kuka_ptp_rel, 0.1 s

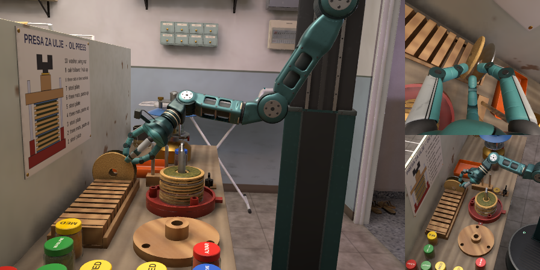R joints 83 21 77 50 -69 57, 241 -552 94, 19 -68 -71, -96 -27 0, 21, tips 0 -19 152, 16 9 152, -16 9 153. Torso joints 739. Base. Camera 1172 -85 374, -95 -25 -20, -26 96 4

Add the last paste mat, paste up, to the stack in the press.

PTP_REL {A1 -0.03, A2 0.54, A3 -1.64, A4 0.37, A5 0.72, A6 -0.94}
GRIP(11.7)
